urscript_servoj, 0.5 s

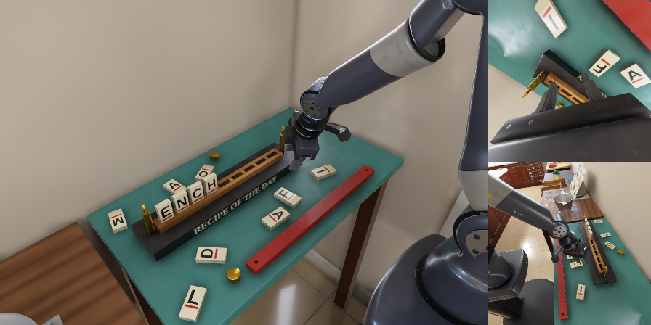R joints 2 27 106 -13 25 -44, 505 -34 100, 37 -10 -92, -72 59 -36, 50. Torso joints 519. Camera 83 506 626, 59 -52 -62, -68 -73 -3
servoj([0.0320, 0.4795, 1.8580, -0.2189, 0.4288, -0.7633])
rq_move(140)
set_torso([0.519])

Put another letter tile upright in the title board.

servoj([0.0372, 0.6642, 1.6265, -0.4607, 0.9341, -0.9350])
